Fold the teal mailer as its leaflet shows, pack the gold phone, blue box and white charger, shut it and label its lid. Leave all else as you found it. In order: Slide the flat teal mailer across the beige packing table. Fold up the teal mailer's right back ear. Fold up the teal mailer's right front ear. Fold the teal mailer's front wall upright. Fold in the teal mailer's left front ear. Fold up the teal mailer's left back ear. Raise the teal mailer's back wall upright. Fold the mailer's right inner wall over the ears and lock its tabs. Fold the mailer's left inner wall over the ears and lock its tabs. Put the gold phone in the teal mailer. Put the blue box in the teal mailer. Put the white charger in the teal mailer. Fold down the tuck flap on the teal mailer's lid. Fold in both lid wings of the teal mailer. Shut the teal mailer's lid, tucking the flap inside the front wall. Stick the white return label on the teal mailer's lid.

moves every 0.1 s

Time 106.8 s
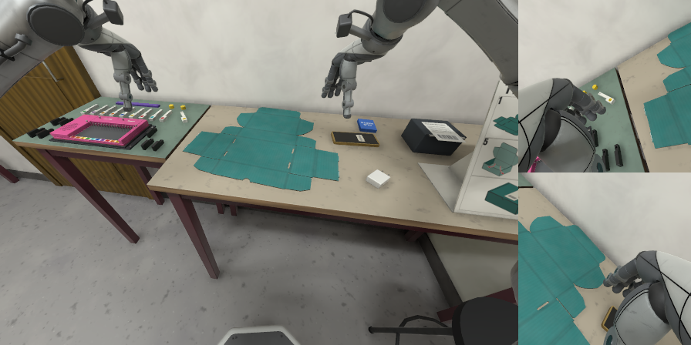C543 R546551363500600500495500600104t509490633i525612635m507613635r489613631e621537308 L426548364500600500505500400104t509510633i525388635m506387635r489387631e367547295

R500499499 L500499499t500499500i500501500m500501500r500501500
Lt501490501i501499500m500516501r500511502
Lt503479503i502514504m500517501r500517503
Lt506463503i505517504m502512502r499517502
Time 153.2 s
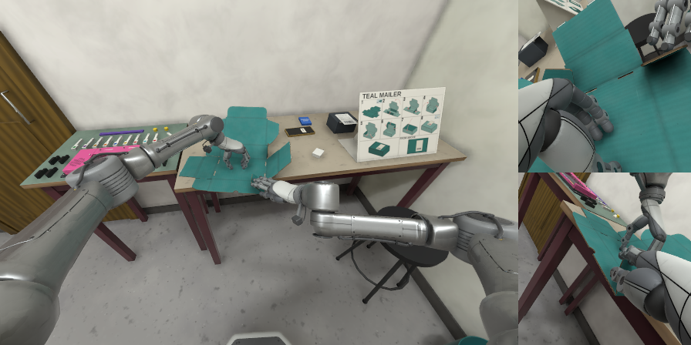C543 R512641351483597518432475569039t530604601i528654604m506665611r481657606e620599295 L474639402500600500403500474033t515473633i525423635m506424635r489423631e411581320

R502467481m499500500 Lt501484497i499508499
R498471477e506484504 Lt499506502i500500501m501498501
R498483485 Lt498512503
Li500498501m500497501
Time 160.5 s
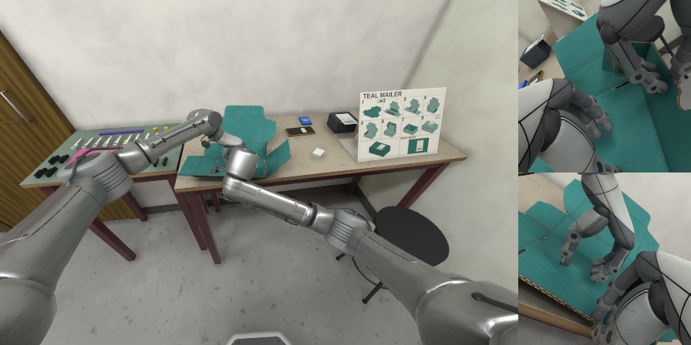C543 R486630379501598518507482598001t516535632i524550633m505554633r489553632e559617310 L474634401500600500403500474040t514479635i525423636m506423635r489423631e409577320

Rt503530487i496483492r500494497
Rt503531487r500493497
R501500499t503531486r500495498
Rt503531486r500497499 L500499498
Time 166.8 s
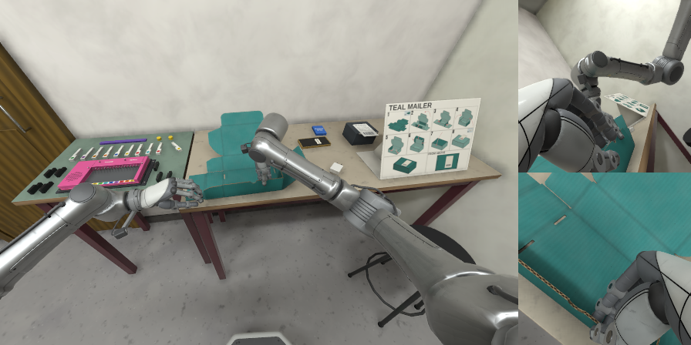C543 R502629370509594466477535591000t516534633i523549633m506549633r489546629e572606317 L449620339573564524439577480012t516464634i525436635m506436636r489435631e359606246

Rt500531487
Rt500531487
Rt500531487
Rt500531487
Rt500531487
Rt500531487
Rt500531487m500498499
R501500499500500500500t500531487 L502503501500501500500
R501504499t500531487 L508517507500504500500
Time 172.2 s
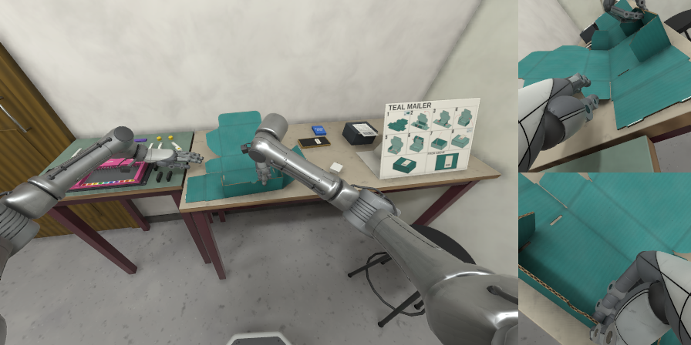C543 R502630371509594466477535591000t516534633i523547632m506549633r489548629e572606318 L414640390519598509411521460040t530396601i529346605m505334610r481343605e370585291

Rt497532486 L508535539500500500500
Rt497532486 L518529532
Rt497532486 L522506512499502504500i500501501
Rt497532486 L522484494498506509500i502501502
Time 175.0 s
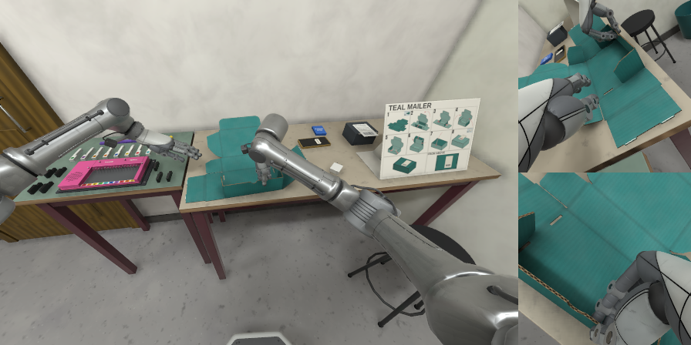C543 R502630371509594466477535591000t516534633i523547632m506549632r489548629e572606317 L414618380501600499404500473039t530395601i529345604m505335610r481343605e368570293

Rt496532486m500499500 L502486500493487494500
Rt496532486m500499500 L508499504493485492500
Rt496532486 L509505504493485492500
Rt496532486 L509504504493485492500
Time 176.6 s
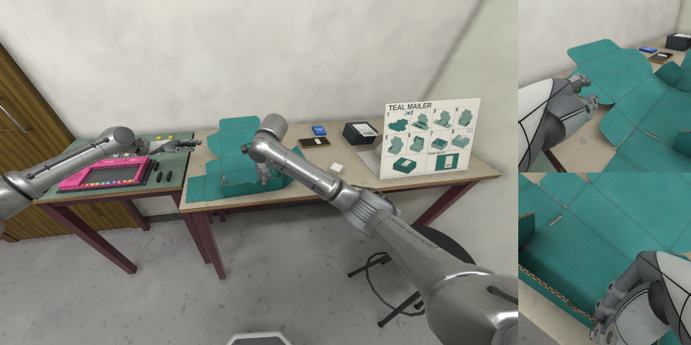C543 R502630371509594466477535591000t516534633i523547632m506549633r489548629e572606317 L429622386557581486466508406039t530395601i529345604m505335610r481343605e364576286

Rt495532486 L510505502494485492500
Rt495532486 L509505502493485493500
Rt495532486 L509505502493485493500
Rt495532486 L509504502495486493500
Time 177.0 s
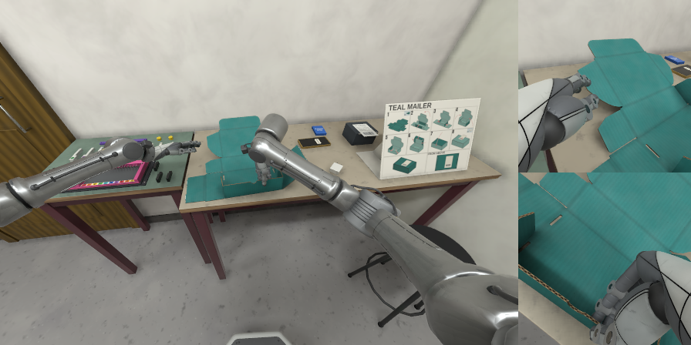C543 R502630371508594466477535591000t516534633i523547632m506549633r489548629e572606317 L433624387568573493488501401039t530395601i529345604m505335610r481343605e362577284

Rt495532486 L506502501497492495500
Rt495532486
Rt495532486
Rt495532486 L501499499
Rt495532486 Lt500500501
Rt494532486 Lt496515515i499502502m500501501
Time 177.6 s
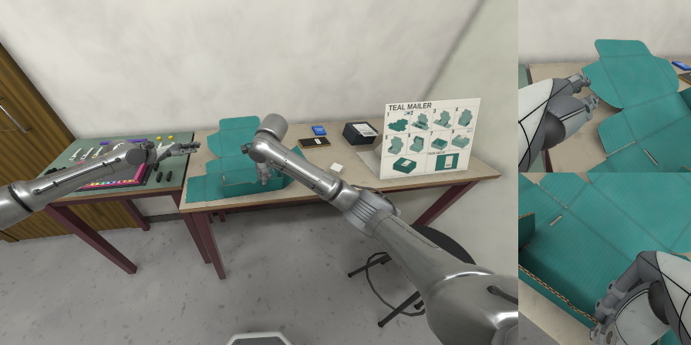C543 R502630371509594466477535591000t516534633i523547632m506549633r489548629e572606317 L434624387571571495493500400040t530396601i529345604m505335610r481343605e362578284

Rt494532486 Lt488555533i498506505m501506503r501501500
Rt494532486 Lt481597530i497507505m501515504r504506503
Rt494532486 Lt481615503i497507504m501520501r506509503
Rt494532486 Lt487589482i498507503m501511497r506507500
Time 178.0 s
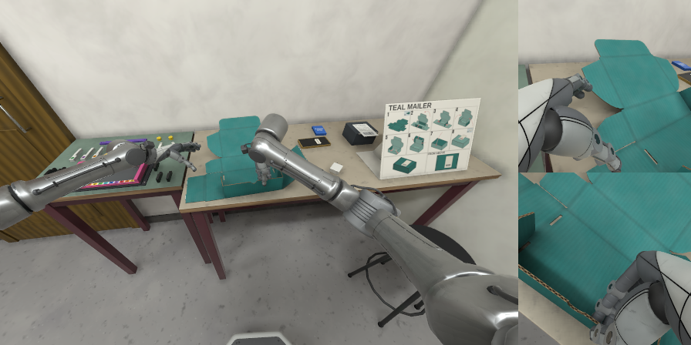C543 R502630371509594466477535591000t516534633i523547632m506549633r489548629e572606317 L434624387571571495493500400104t512489636i526353610m506351615r485350609e362578284

Rt494532486 Lm501503497
Rt494532486 Lt498520488m500502499r501503499
Rt494532486 Lm500503500r500504501
Rt494532486 Lr500503501
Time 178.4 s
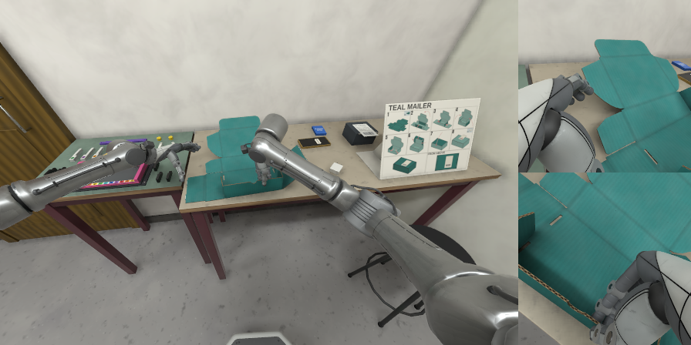C543 R502630371509594466477535591000t516534633i523547632m506549633r489548629e572606317 L434624387571571495493500400104t506538615i525358612m506357612r488356608e362578284

Rt494532486 Lt500497502i500499500
Rt494532486 Lt504469517i501495498m500495501r500499500
Rt494532486 Lt510424522i502492496m499487501r498495500
Rt494532486 Lt518389501i503493496m499479495r496493501
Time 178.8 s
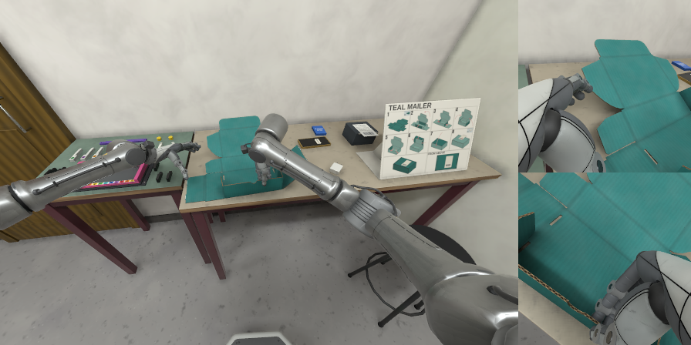C543 R502630371509594466477535591000t516534633i523547632m506549633r489548629e572606317 L434624387571571495493500400104t509506633i526353610m506350613r488354608e362578284

Rt494532486 Lt520392471i503493495m499481493r494490498
Rt494532486 Lt514434468m499493499r495495499
Rt494532486 Lm499502504r497499500
Rt494532486 Lt502492493m500502503r499498499
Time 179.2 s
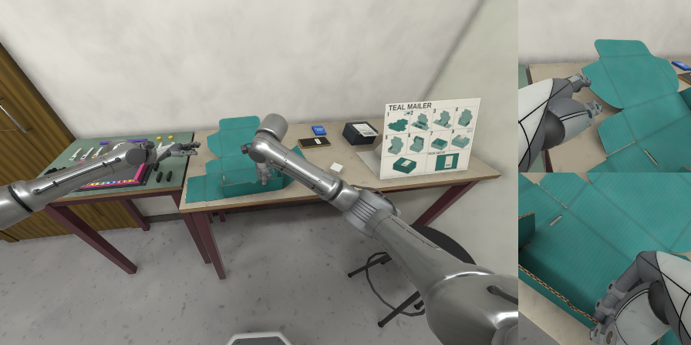C543 R502630371509594466477535591000t516534633i523547632m506549633r489548629e572606317 L434624387571571495493500400045t529401607i529346605m505335610r482346607e362578284

Rt494532486 Lt501496496
Rt494532486 L498501501502502502500t501495495m500499499
Rt494532486 L493504503505508506500
Rt493532486 L490507504508512509500r500500499
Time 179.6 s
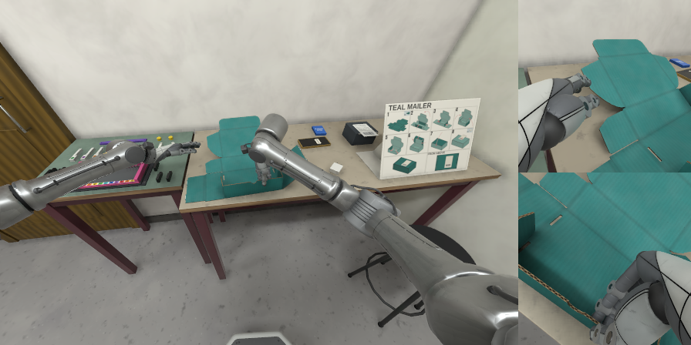C543 R502630371509594466477535591000t516534633i523547632m506549633r489548629e572606317 L433626388567574494487503401040t530396602i529346605m505335610r481343606e363578284

Rt493532486 L490507504509513510500
Rt493532486 L489507503508513510500
Rt493532486 L488507504508513510500
Rt493532486 L488508504508513509500
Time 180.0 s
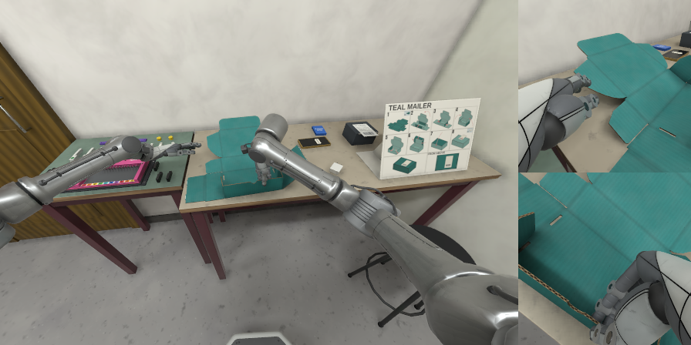C543 R502630371509594466477535591000t516534633i523547632m506549633r489548629e572606317 L427630390554584492467512406039t530395601i529346605m505335610r481343605e365580287

Rt493532486 L488507504508513509500r500500501
Rt493532486 L489507504508513510500
Rt493532486 L489508503508512510500
Rt493532486 L489508503509512510500
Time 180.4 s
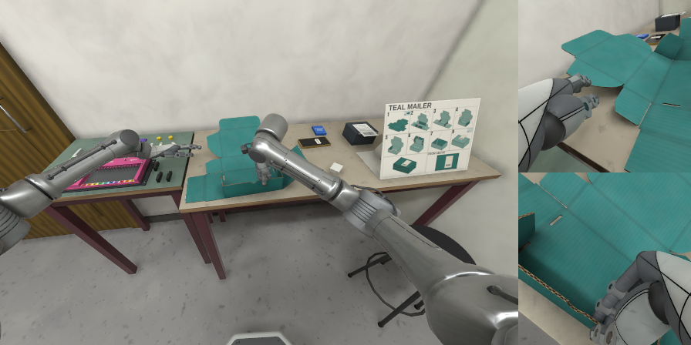C543 R502630371509594466477535591000t516534633i523547632m506549633r489548629e572606317 L421634392541591493448517416039t530395601i529346605m505335610r481343605e368582290

Rt493532486 L489508504509513510500r500500499
Rt493532486 L489507504508513510500e509499511
Rt493532486 L489508503508513510500r500500499e508498510
Rt493532486 L489508503508513510500
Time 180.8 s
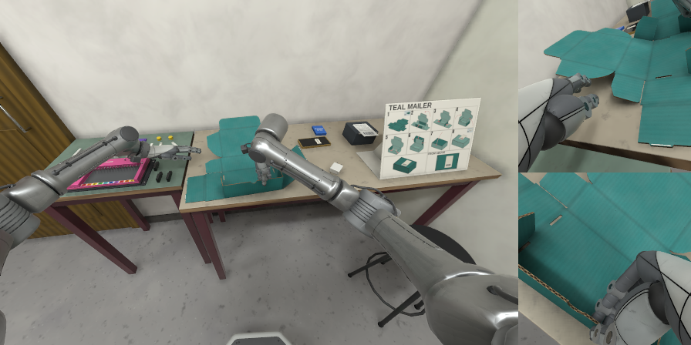C543 R502630371509594466477535591000t516534633i523547632m506549633r489548629e572606317 L415637394526597499430518431039t530395601i529346605m505335610r481343605e371582293

Rt493532486 L488508503508513510500
Rt493532486 L488507503508513510500
Rt493532486m500501500 L487507503509513510500
Rt493532486 L492513503508512509500
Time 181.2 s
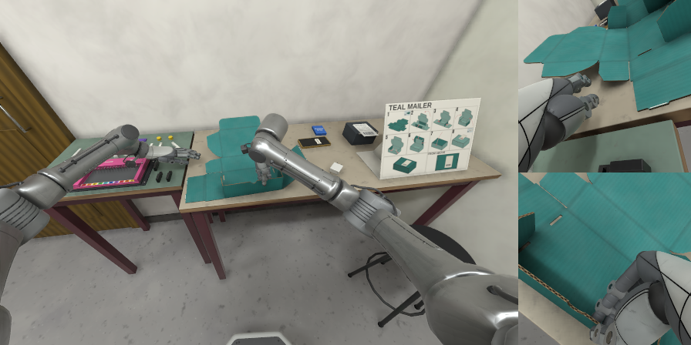C543 R502630371509594466477535591000t516534633i523547632m506549633r489548629e572606317 L409641396512599507415514449039t530395601i529346605m505335610r481344605e373583295

Rt493532486 L502525504506509508500
Rt493532486m500499500 L515525505504506505500
Rt495531487i497488493m500495497 L528513507502501502500
Rt494531486 L531494503498501500500
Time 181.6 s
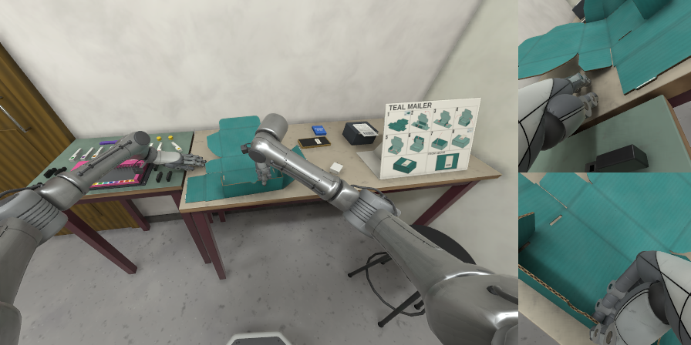C543 R502630371509594466477535591000t516534633i523547632m506549632r489548629e572606317 L414650399506599513410511457037t531394599i529346605m505335610r481344605e379587298

Rt494531486i497487493m500497498 L526480493492506498500
Rt494532486i497488493 L518470489490510501500e511480518
Rt494532486 L513467492493512508500i500500501e511473520
Rt494532487 L515466492495512513500
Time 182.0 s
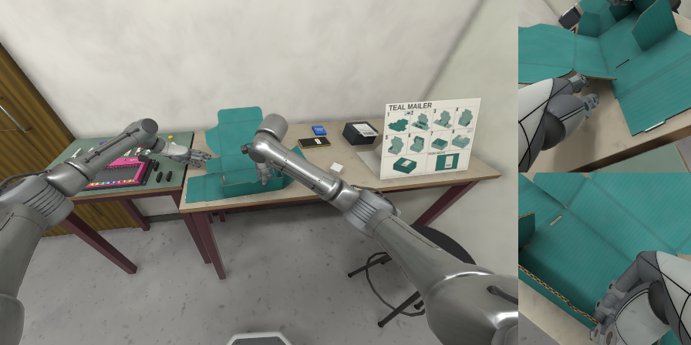C543 R502630370509594466477535591000t516533632i523547632m507549632r489548629e572606317 L422640395503600502405503469039t530395601i529346606m505335610r481344605e382580304

Rt494532487 L519466485495511514500i500499499
Rt494532486 L524471479496508513500i501499498
Rt494532486 L528478478497504511500i502497496
Rt494532486 L532488482498501508500m502499499r500501501
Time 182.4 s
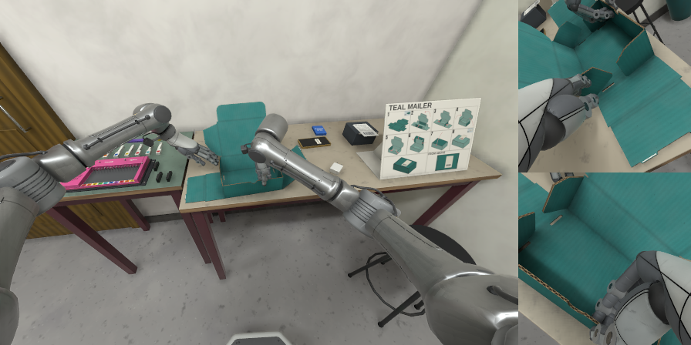C543 R502630371509594466477535591000t516534632i523547632m507549632r489548629e572606317 L430628388483598497404483480038t530395601i529346605m503338613r482344605e382571306

Rt494532486 L536496488499500504500i500499500m503497498r499499500
Rt494532486i497487493 L535506495m501497497r501501501
Rt494531486 L531514504m500499499r501500500
Rt494531486 L524521511i500500499r501500500
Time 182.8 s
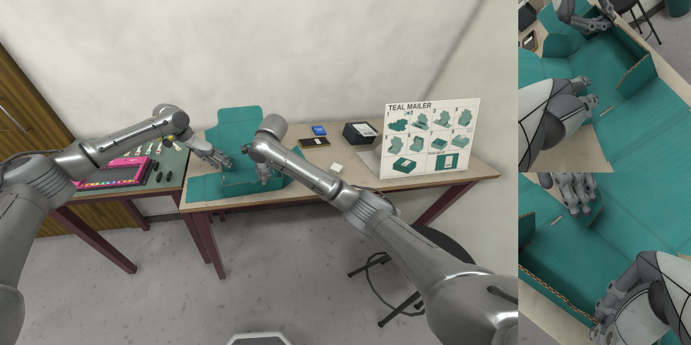C543 R502630371508594466477535591000t516534632i523547632m507549632r489548629e572606317 L444629386479598496404479480039t530395601i529345604m505336613r481345606e387572310

Rt494532486i497488493 L519527514i500501500m500501500r500499499e527512514
Rt494532486 L512524512e522509511
Rt494532486 L506512506m500501500
Rt494532486 L497495496m499495494r499500500
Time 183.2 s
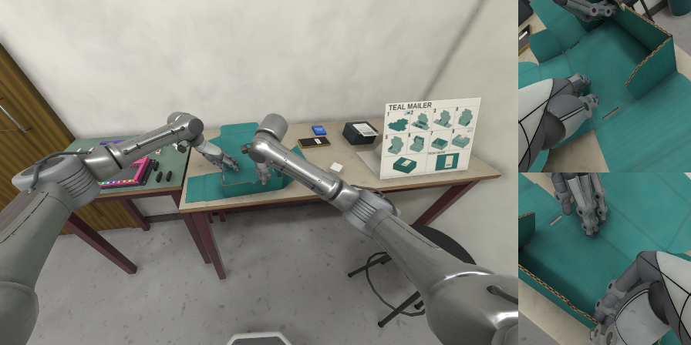C543 R502630371508594466477535591000t516533632i523547632m507549632r489548629e571606317 L449638391480598496404480480037t530395601i529346605m506340616r481344605e394576314

Rt494532486 L485476484m499494492
Rt494532487 L473468482m499494493
Rt494532487 L463473489500500499500m500501500
Rt494532486 L455484497500499495500m500499498
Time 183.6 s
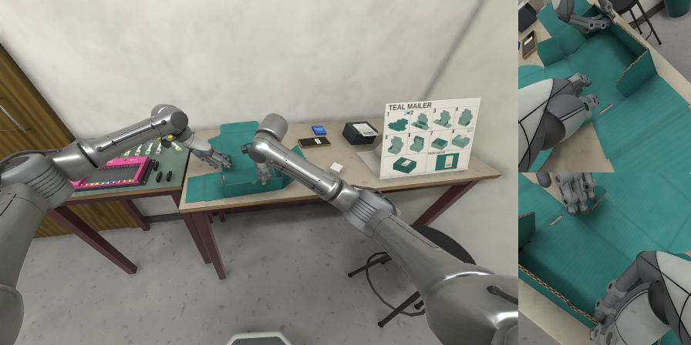C543 R502630371508594466477535591000t516533632i523547632m507549632r489548629e572606317 L439627385480598497404480480038t530395601i529346605m506337613r481343605e383571308

Rt494532486 L447496500501497491500
Rt494532486 L445495495502496490500m498496494
Rt494532486 L450482486502497491500e470493472
Rt494532487 L464472483501495493500e474486476
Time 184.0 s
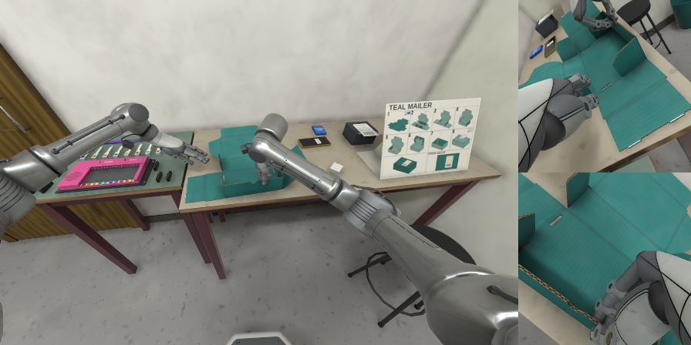C543 R502630370509594466477535591000t516533632i523547632m507549632r489548629e572606317 L418623383494600499403494476038t530395601i529346605m505337614r481344605e371570296

Rt494532487 L481470488498492494500m500497496
Rt494532486 L495479496495489494500m500497496
Rt494532486 L505493502493486493500
Rt494532486 L509503504493485492500
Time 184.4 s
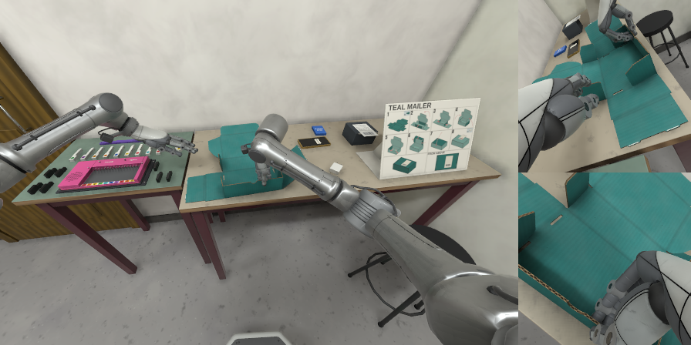C543 R502630371508594466477535591000t516533632i523547632m507549632r489548629e572606317 L413615380505600494408502461038t530395601i529346605m505337614r481344605e366567292

Rt494532486 L509505504493485492500
Rt494532487 L508504503494485492500
Rt494532487 L509504503495485491500
Rt494532487 L509504504495485491500
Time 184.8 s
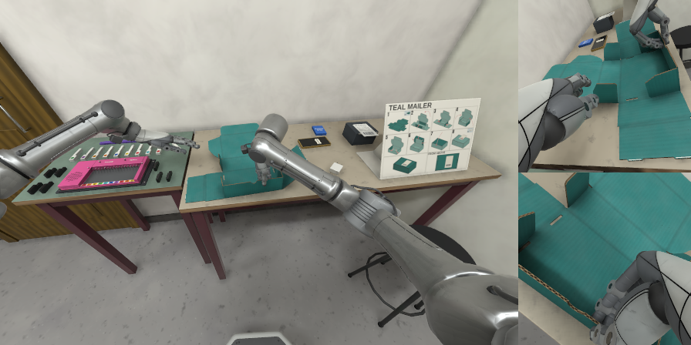C543 R502630371508594466477535591000t516533632i523547632m507549632r489548629e572606317 L418617382520597487420508441038t530395601i529346605m505337614r481344605e365570291

Rt494532486 L509504504494485492500
Rt494532486 L509504503494485492500e499503498
Rt494532487 L509504503494485492500
Rt494532487 L509504503494485492500
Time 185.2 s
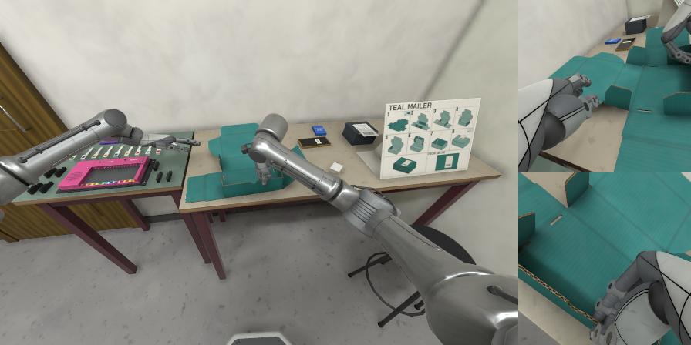C543 R502630371509594466477535591000t516533632i523547632m507549632r489548629e572606317 L422619384535592484437511423038t530395601i529346605m505337614r481344605e365571289

Rt494532486 L509505503494485492500
Rt494532486 L509505502495485491500
Rt494532487 L509504502495485491500
Rt494532487 L509505502494485492500
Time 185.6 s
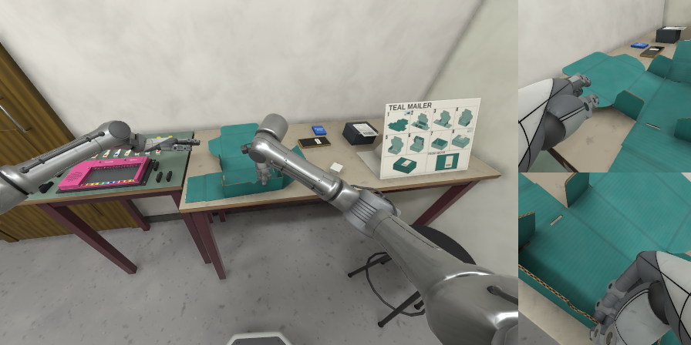C543 R502630371509594466477535591000t516533632i523547632m507549632r489548629e572606317 L426621385550585486457510410038t530395601i529346605m505337614r481344605e363574286

Rt494532487 L509505503494485492500
Rt494532486 L510504502494485492500
Rt494532486i497489494 L509505502494485492500
Rt494532486 L509505502495485492500
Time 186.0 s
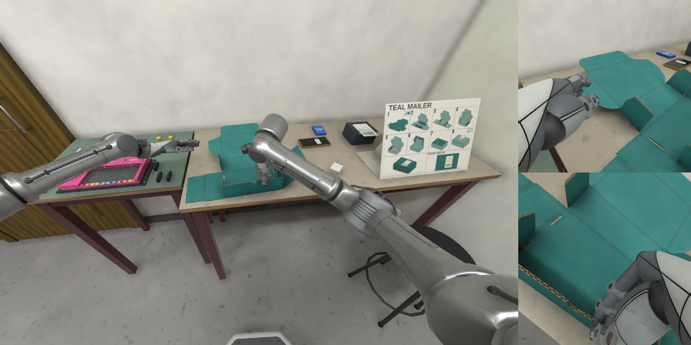C543 R502630371509594466477535591000t516533632i523547632m507549632r489548629e572606317 L430623387563577491480505402038t530395601i529346604m505337614r481344605e362575284

Rt494532486 L509505502495485492500e499499499
Rt495532486 L508503501495488494500
Rt495532486i497490494 L505501500498494497500
Rt495532486
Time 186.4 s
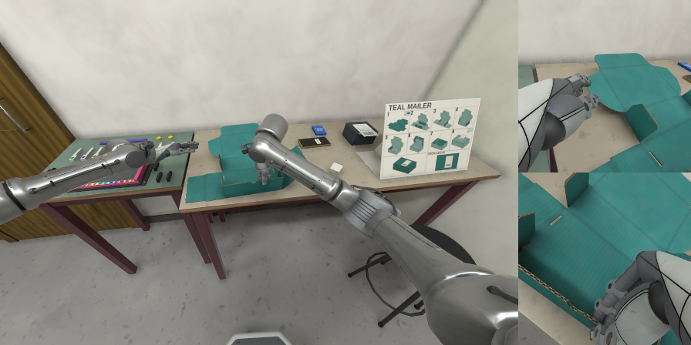C543 R502630371508594466477535591000t516533632i523547632m507549632r489548629e572606317 L433624388570571497496500400038t530395601i529346604m505337614r481344605e361574284

Rt495532486i497489494m499496498
Rt495531487i497488494
Rt494531487 L501499500t499503504
Rt495531487 Lt493529524i499503503r501501501
Rt495532486i497489494 Lt485573535i497507505m501507500r503501500
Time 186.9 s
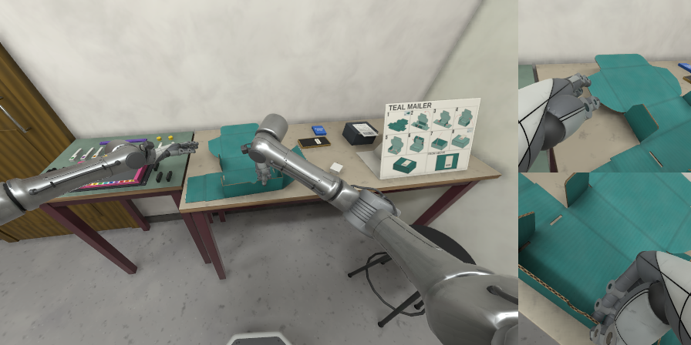C543 R502630371508594466477535591000t516533632i524547632m506548632r489548629e572606317 L433624388570571498496500400045t528403609i529346605m505337614r481344605e361574283

Rt495532486i497490494 Lt480611520i496510506m501515499r505506502
Rt495532487i497489494 Lt483608494i497508504m501518499r506512503
Rt494532487i497488493 Lt490572481m501511496r504507500
Rt494532486 Lt496535483
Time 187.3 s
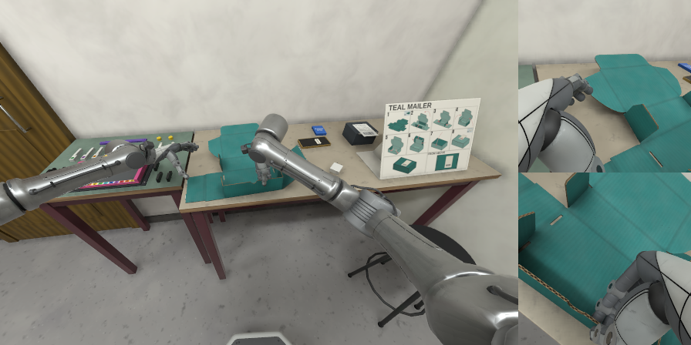C543 R502630371509594466477535591000t516534632i523547632m506549632r489548629e572606317 L433624388570571498496500400104t507523627i525357612m506356614r488355609e361574283

Rt494532487i497489494 Lr501502500
Rt495532486 Lt500505495
Rt495532486 Lt500502497
R501504497501500500500t495532486 L500504508
R501504495504500501500t495532486 L499511521
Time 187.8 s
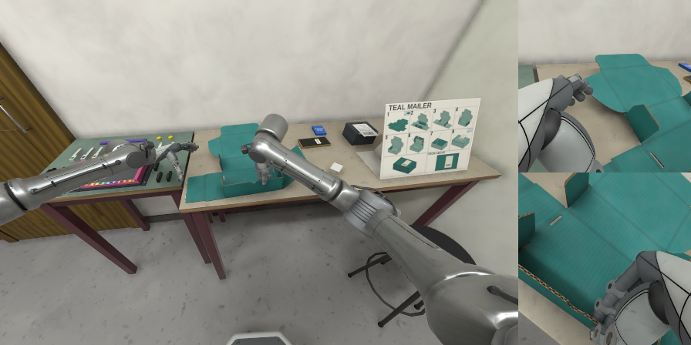C543 R502630371508594467477534591000t516533632i524547632m506549632r489548629e572607317 L433625390570571498496500400104t506539615i525357612m506357613r489357608e362575285

R501504495505499501500t495532487 L499516528
R501504494505499501500t495532486 L498517529
R501504495504500501500t495532486 L496516530
R501505497501500500500t495532486 L495515531
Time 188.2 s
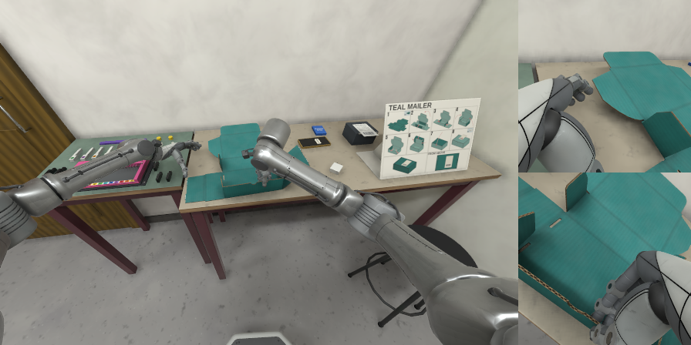C543 R502630369506596474476527593000t516534632i524547632m506549632r489548629e574609315 L431633402571571497496500400104t506539615i525357612m506357613r489357608e372582294

Rt495532486 L502517528
Rt495532486 L513521522
Rt495532486 L525515514
Rt495532486 L533503505e515500512
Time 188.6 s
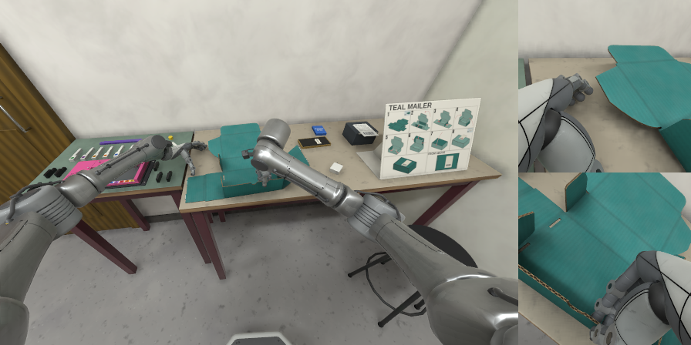C543 R502630369507596474477527593000t516533632i524547632m506548632r489548629e574609315 L436640412571571497496500400104t506539615i525357612m506357612r489357608e384588303

Rt495532486 L533498492e501496504
Rt495532486 L528498480e490496494
Rt495532486 L523499474e486497490
Rt495532486 L523499473i501501501
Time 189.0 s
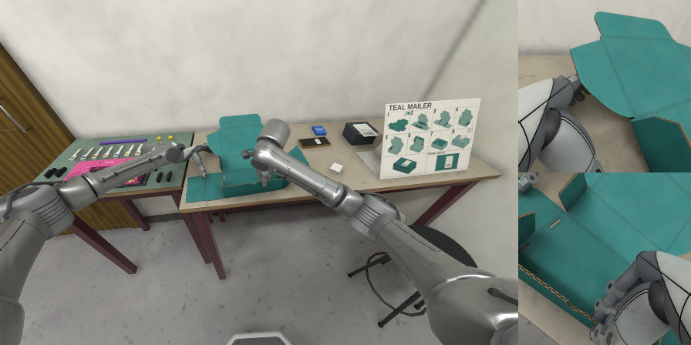C543 R502630369507596474477527593000t516533632i524547632m506548632r489548629e574609315 L448640406570571498497500400104t506539615i524357611m506357612r489357608e380585301

Rt495532486 L525500474
Rt495532486 L526500475
Rt495532486 L523499473500501497500i501501500
Rt495532486 L517497470500501492500
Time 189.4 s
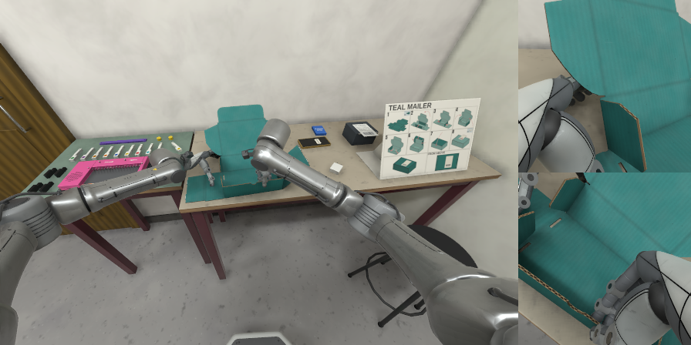C543 R502630370507596474477527593000t516533632i524547632m506548632r489548629e574609315 L458640395571570498497500400104t506539615i525358612m506357612r489357608e376589295

Rt495532486 L512495468499500489500
Rt495532486 L509494468497500488500
Rt495532486m500497498 L508490475492499491500
Rt495532486 L507485485486497496500
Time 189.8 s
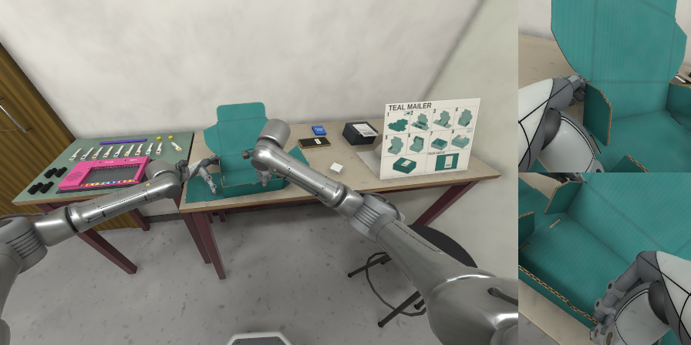C543 R503630370507596474477527593000t516533632i524547632m506549632r489548629e575609315 L462637383581558495498495400104t506539615i525357611m506357612r489357608e371594287

Rt495532486 L507482490482496499500
Rt495532486 L507482492481496500500i500501501e499478512
Rt495532486 L509486494487492500500e502491508
Rt495532486 L514493498494486500500
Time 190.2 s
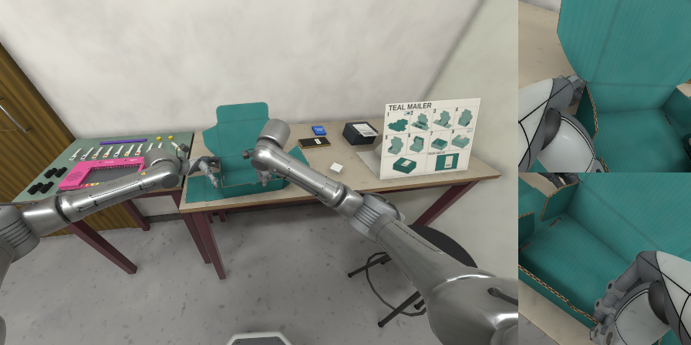C543 R502630370507596474477527593000t516533632i524547632m507549632r489548629e574609315 L465630379583555489507471405104t506539615i525357611m506357612r489357608e370588289

Rt495532486 L517498500498482500500
Rt495532486 L518499500500481500500i501502502
Rt495532486 L514502499505487501500
Rt495532486 L508507498510495503500i501503503
